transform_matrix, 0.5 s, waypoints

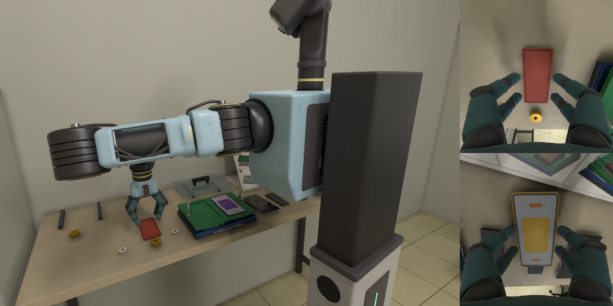R 350 -247 832, -2 -14 -99, 9 -99 14, 62, tips 19 -39 131, 19 39 131, -19 39 131, -19 -39 131. L 417 319 845, 0 0 -100, -10 -99 0, 49, tips 19 33 131, 19 -33 131, -19 -33 131, -19 32 131. Base. Camera -348 529 1267, 78 -56 -27, -59 -81 -1
right matrix: 0.996 0.088 -0.018 0.350 0.085 -0.987 -0.138 -0.247 -0.030 0.136 -0.990 0.832; gripper: 0.062; thumb: 0.019 -0.039 0.131; index: 0.019 0.039 0.131; middle: -0.019 0.039 0.131; ring: -0.019 -0.039 0.131
left matrix: 0.995 -0.104 0.003 0.417 -0.104 -0.995 -0.001 0.319 0.003 0.000 -1.000 0.845; gripper: 0.049; thumb: 0.019 0.033 0.131; index: 0.019 -0.033 0.131; middle: -0.019 -0.033 0.131; ring: -0.019 0.032 0.131
base: 0.000 0.000 0.000

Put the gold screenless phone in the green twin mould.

right matrix: 0.996 0.089 -0.024 0.350 0.085 -0.986 -0.143 -0.247 -0.036 0.140 -0.989 0.825; gripper: 0.053; thumb: 0.019 -0.034 0.132; index: 0.019 0.034 0.131; middle: -0.019 0.034 0.131; ring: -0.019 -0.039 0.130
left matrix: 0.995 -0.104 0.003 0.417 -0.104 -0.995 0.000 0.319 0.003 0.000 -1.000 0.846; gripper: 0.050; thumb: 0.019 0.032 0.131; ring: -0.019 0.033 0.131
